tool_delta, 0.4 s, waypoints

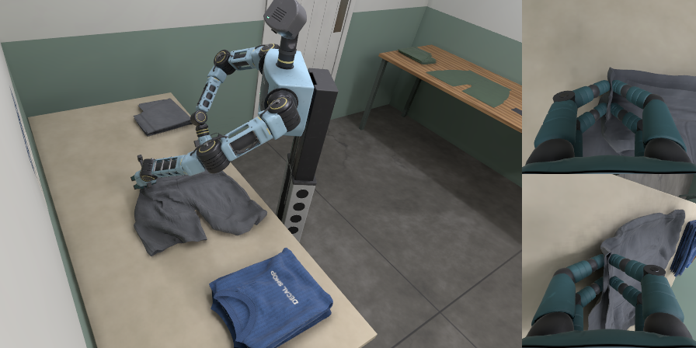R -111 1097 1362, 34 77 -54, 41 -64 -65, 0, tips 18 -9 128, 19 7 127, -19 7 128, -19 -7 128. L -389 1094 1188, -33 79 52, 85 0 53, 0, tips 19 9 128, 19 -6 127, -19 -8 128, -19 7 128. Base. Camera 1148, 7 64 77, 99 -12 0

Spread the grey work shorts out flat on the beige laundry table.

R501495497499500501500t500524485i500465472m500464470r500537470 L504500505500500500500t500475484i500533474m500535472r500464471 B546411499
